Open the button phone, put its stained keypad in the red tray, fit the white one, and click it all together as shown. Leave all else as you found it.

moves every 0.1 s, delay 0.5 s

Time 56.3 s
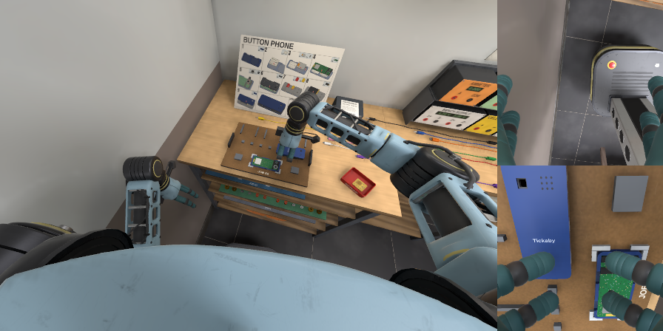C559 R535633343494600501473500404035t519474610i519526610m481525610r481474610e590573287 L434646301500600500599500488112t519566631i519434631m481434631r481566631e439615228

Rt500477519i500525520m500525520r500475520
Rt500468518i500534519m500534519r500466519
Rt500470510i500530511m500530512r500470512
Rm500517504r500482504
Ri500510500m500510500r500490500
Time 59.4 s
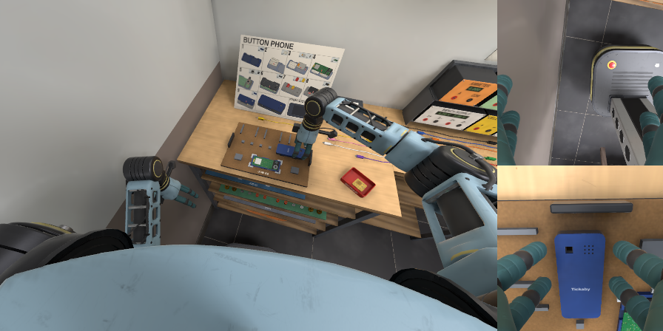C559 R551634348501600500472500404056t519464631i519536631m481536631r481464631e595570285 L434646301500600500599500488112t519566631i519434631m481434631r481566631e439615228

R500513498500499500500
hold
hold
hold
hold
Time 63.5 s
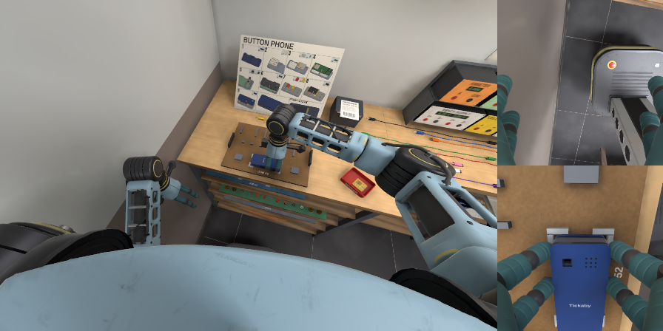C559 R525638334504600499474500403045t519470630i519531631m481530631r481469631e583576289 L434646301500600500599500488112t519566631i519434631m481434631r481566631e439615228

hold
R501502499
hold
hold
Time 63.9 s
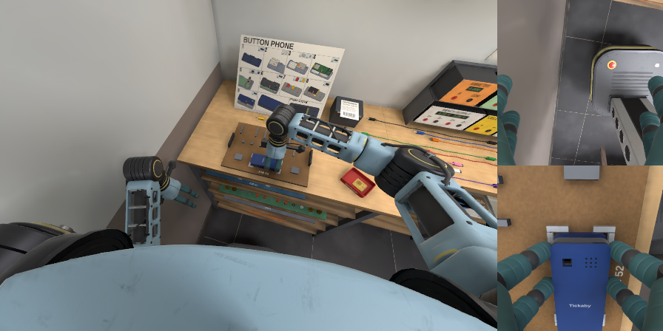C559 R525638335503600500474500403045t519470630i519531631m481530631r481469631e584576288 L434646301500600500599500488112t519566631i519434631m481434631r481566631e439615228

R500500499
hold
Rt500505499i500492499m500492499r500508499
Rt500501500i500501500m500501500r500501500
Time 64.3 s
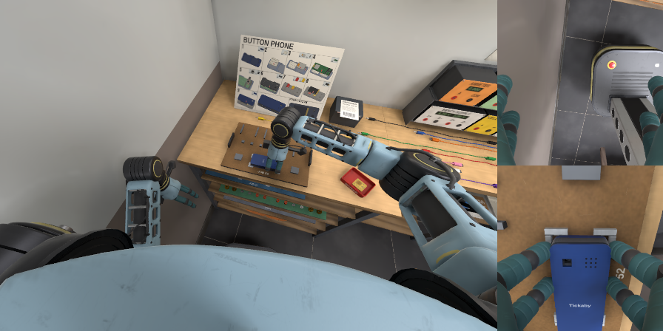C559 R525639335498600501474501403045t519470630i519531631m481530631r481469631e586577287 L434646301500600500599500488112t519566631i519434631m481434631r481566631e439615228

Rt500498500i500502500m500502500r500498500
Rt500496500i500503500m500503500r500497500
Rt500497500i500502500r500497500
hold
Rt500499500m500501500
Rm500501500
R500494499500501500500
R500485499m500501500
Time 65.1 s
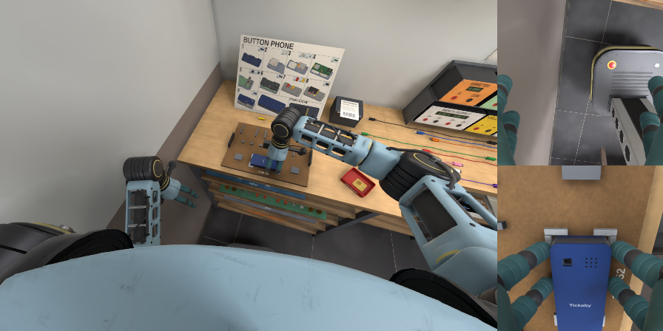C559 R525639335498600501474500403050t519467630i519533631m481533631r481467631e586577287 L434646301500600500599500488112t519566631i519434631m481434631r481566631e439615228

R499482500500510500500
R496485500499523500500
R493492501499537500500e493500503
R492497501499546500500e491502503
R492499502499550499500
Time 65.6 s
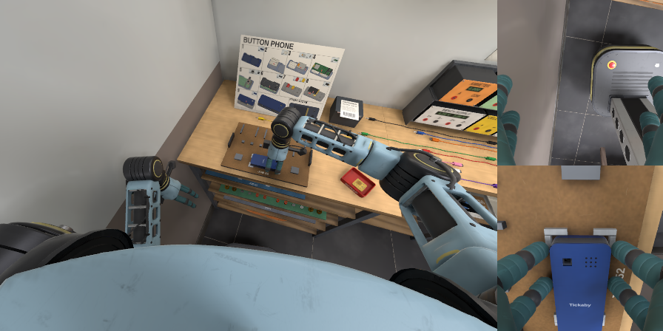C559 R525639335497600501474500403052t519466630i519534631m481534631r481466631e586577287 L434646301500600500599500488112t519566631i519434631m481434631r481566631e439615228

R492499501499551499500
R491499501499551499500
R491499501500551500500
R491499502500551500500
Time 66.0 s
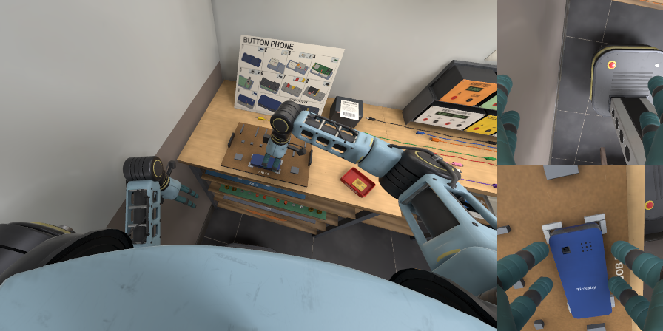C559 R523634335498600501450500413052t519466630i519534631m481534631r481466631e586576288 L434646301500600500599500488112t519566631i519434631m481434631r481566631e439615228

R492499501500551500500
R492500501500548500500
R493500501500541499500
R495500500500530500500
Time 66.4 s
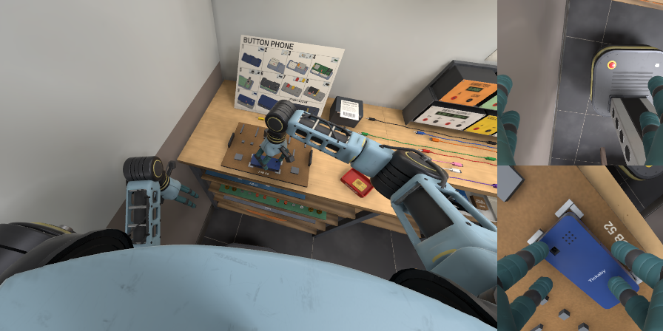C559 R521634336499600501412500453052t519466630i519534631m481534631r481466631e582578288 L434646301500600500599500488112t519566631i519434631m481434631r481566631e439615228

R497499500500518500500
R499499499500508500500
R500499499
hold
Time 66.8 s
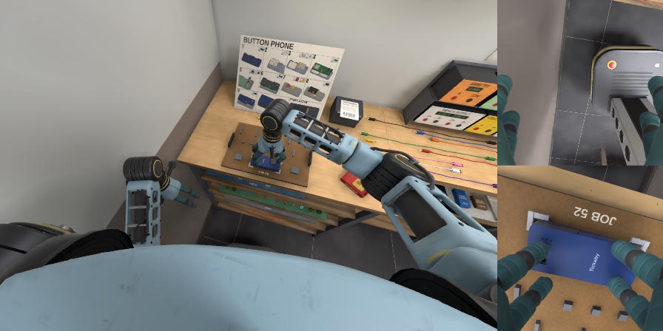C559 R518634336500600501400500507052t519466630i519534631m481534631r481466631e578580288 L434646301500600500599500488112t519566631i519434631m481434631r481566631e439615228

hold
R500504499
R500508499
R500512499
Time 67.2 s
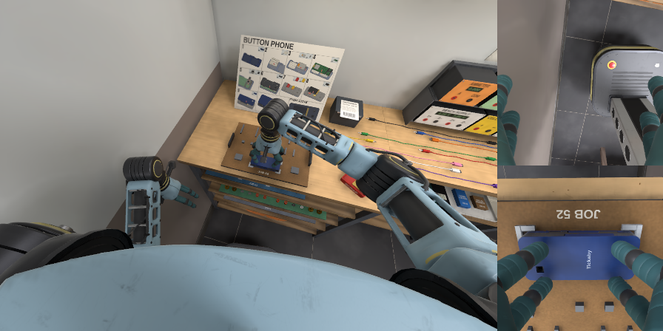C559 R517634337501600500404500528052t519466630i519534631m481534631r481466631e576582288 L434646301500600500599500488112t519566631i519434631m481434631r481566631e439615228

R501513499
R501512499
R501514499499500500500t500499501i500501501m500501501
R501515499
R501516499i500502501
Rt500499501i500502501m500502501r500500501
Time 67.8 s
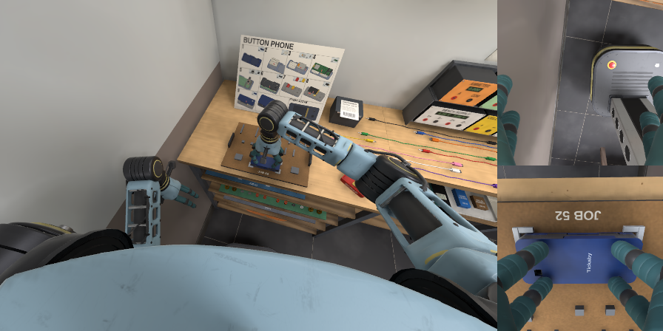C559 R517636337501600500404500527052t519466630i519534631m481534631r481465631e576582288 L434646301500600500599500488112t519566631i519434631m481434631r481566631e439615228

hold
Ri500503501m500503501r500500501
hold
Rt500499501r500500501
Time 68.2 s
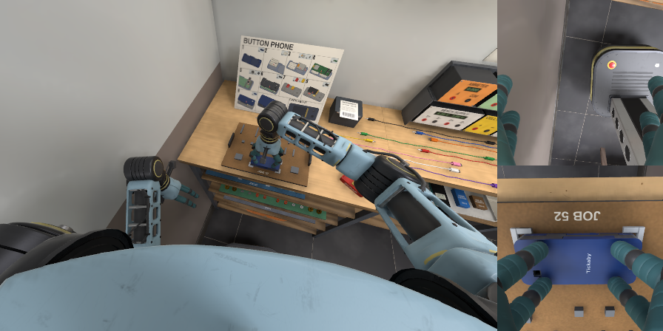C559 R517637338500600501404500527052t519465630i519534630m481534630r481465630e575583289 L434646301500600500599500488112t519566631i519434631m481434631r481566631e440615230

Ri500504501
Ri500504501m500504501
Ri500504502
R502511499t500498501i500505502m500504502
R501503499
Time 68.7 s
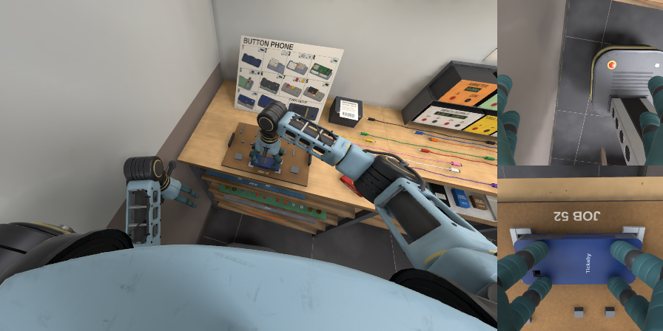C559 R517637338500600500404500527052t518465631i519534630m481534631r481465631e575583289 L434646301500600500599500488112t519566631i519434631m481434631r481566631e439615230

R501493499
R501482499m500504501r500499501
R501467499r500499500
R501454498t500501499i500499499m500500499
R500451497i500497499m500498499r500500499e503480509
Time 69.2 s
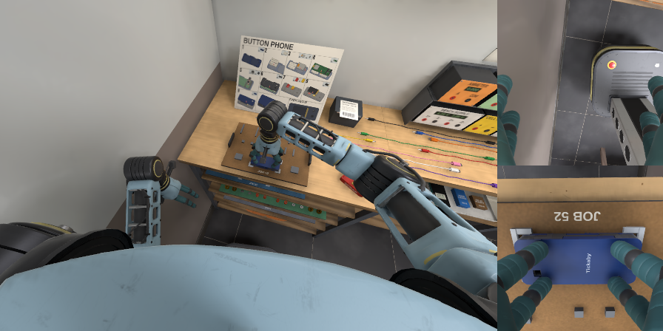C559 R517637338500600500404500527052t518466631i519534631m481534631r481465631e575583289 L434646301500600500599500488112t519566631i519434631m481434631r481566631e439615230

R500457498
R500469499
R500482500
hold
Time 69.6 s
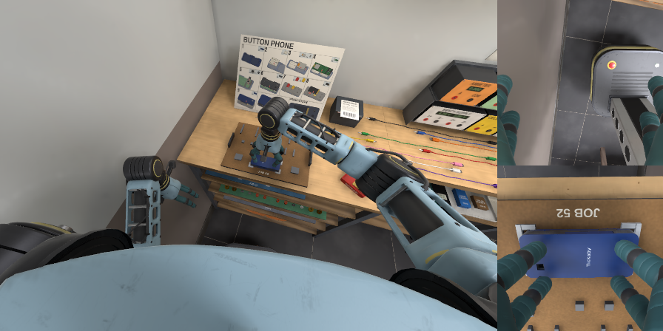C559 R517632337500600500404500528058t518464632i519538632m481537632r481465632e576581288 L434646301500600500599500488112t519566631i519434631m481434631r481566631e439615228

hold
hold
hold
hold
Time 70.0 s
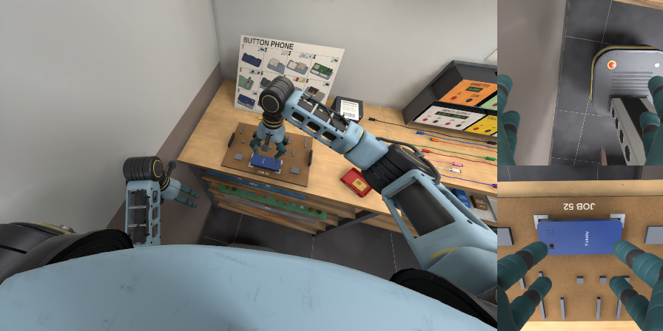C559 R517618337500600500404500528055t518465631i519536632m481536631r481465631e577576291 L434646301500600500599500488112t519566631i519434631m481434631r481566631e439615228

hold
hold
hold
hold
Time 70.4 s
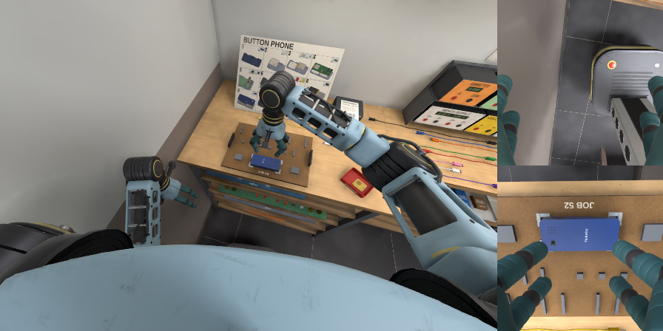C559 R517616337500600500404500527054t518465631i519535631m481536631r481465631e577575291 L434646301500600500599500488112t519566631i519434631m481434631r481566631e439615228

hold
hold
hold
hold
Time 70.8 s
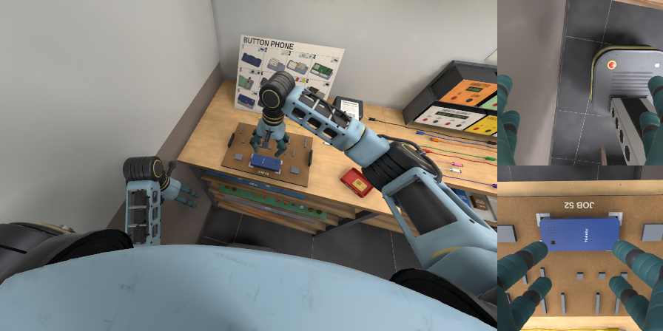C559 R517616337500600500404501527054t518465631i519535631m481536631r481465631e577575291 L434646301500600500599500488112t519566631i519434631m481434631r481566631e439615228

hold
hold
hold
hold
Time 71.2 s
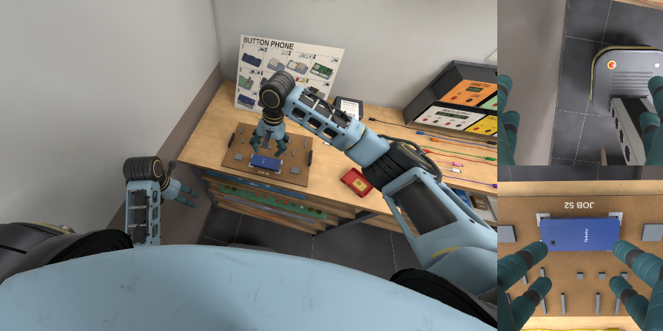C559 R517616337500600500404501527054t518465631i519535631m481536631r481465631e577575291 L434646301500600500599500488112t519566631i519434631m481434631r481566631e439615228

done
